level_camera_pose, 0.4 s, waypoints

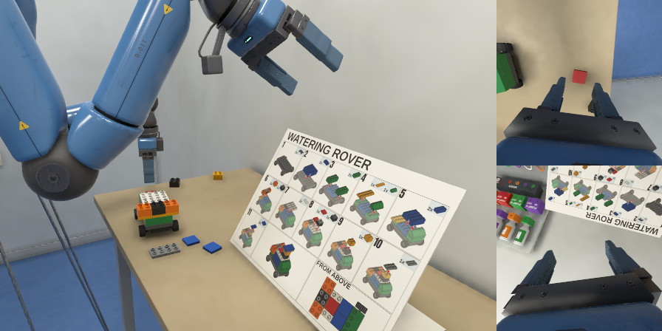R 94 39 567, 79 58 19, -49 44 75, 94. L -289 385 1023, 0 100 -1, -28 1 96, 52. Base. Camera 449, 1 32 95, 100 -3 0
R524510392579558519451544575094 L428596506500600499472501596052 B500500500

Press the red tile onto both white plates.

L428598506500600499473501596052
